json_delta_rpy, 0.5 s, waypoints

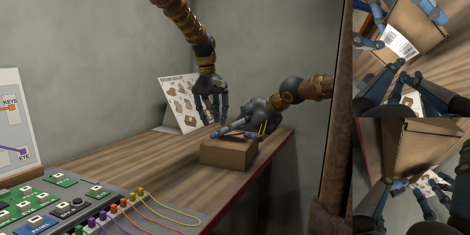R 544 -309 119, 79 -15 -60, 61 3 79, 23, tips 0 -22 179, 146 0 158, 0 21 179, -146 0 157. L 646 -246 140, 0 -20 -98, -52 84 -17, 0, tips 0 -27 161, 32 -5 189, -1 -35 190, -32 -3 189. Base. Camera -224 484 401, 82 -53 -22, -54 -84 1

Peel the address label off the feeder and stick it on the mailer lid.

{"right": {"position": {"x": -1.1, "y": -0.1, "z": -6.1}, "rotation": {"roll": 0.0, "pitch": 0.1, "yaw": 0.0}, "thumb": {"thumb_x": 0.0, "thumb_y": -1.0, "thumb_z": 0.0}, "index": {"index_x": 0.0, "index_y": 0.0, "index_z": 0.1}, "middle": {"middle_x": -0.1, "middle_y": 0.3, "middle_z": 0.1}, "ring": {"ring_x": 0.7, "ring_y": 0.0, "ring_z": 0.1}}, "left": {"position": {"x": -4.5, "y": -2.7, "z": -3.7}, "rotation": {"roll": 0.0, "pitch": -0.1, "yaw": 0.1}, "thumb": {"thumb_x": 0.0, "thumb_y": -0.9, "thumb_z": -0.8}, "index": {"index_x": 0.2, "index_y": -0.1, "index_z": 0.0}, "middle": {"middle_x": 0.1, "middle_y": 2.7, "middle_z": -0.2}}, "base": {"forward": -0.1, "left": 0.1, "turn_left": 0.0}}
